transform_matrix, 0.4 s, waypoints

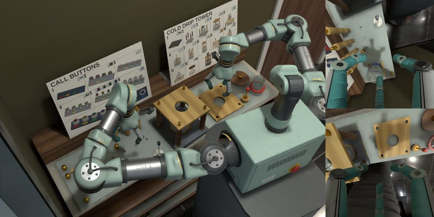R 400 -54 231, 1 2 -100, -51 -86 -2, 59, tips 0 -39 146, 32 18 145, -32 18 145. L 321 393 247, 0 0 -100, -90 -43 0, 69, tips 0 43 146, 37 -21 146, -37 -22 147. Base. Camera -392 571 1345, 56 -25 -79, -41 -91 0
right matrix: 0.860 -0.509 0.011 0.400 -0.510 -0.860 0.016 -0.054 0.002 -0.019 -1.000 0.231; gripper: 0.059; thumb: 0.000 -0.039 0.146; index: 0.032 0.018 0.145; middle: -0.032 0.018 0.145
left matrix: 0.432 -0.902 0.000 0.321 -0.902 -0.432 -0.003 0.393 0.003 0.001 -1.000 0.247; gripper: 0.069; thumb: 0.000 0.043 0.146; index: 0.037 -0.021 0.146; middle: -0.037 -0.022 0.147
base: 0.000 0.000 0.000

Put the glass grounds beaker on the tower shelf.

right matrix: 0.861 -0.509 0.008 0.434 -0.509 -0.861 0.007 -0.214 0.003 -0.010 -1.000 0.189; gripper: 0.071; thumb: 0.000 -0.043 0.146; index: 0.038 0.022 0.146; middle: -0.037 0.022 0.146
left matrix: 0.433 -0.901 0.000 0.320 -0.901 -0.433 -0.003 0.394 0.003 0.001 -1.000 0.247; gripper: 0.070; thumb: 0.000 0.042 0.146; index: 0.036 -0.021 0.146
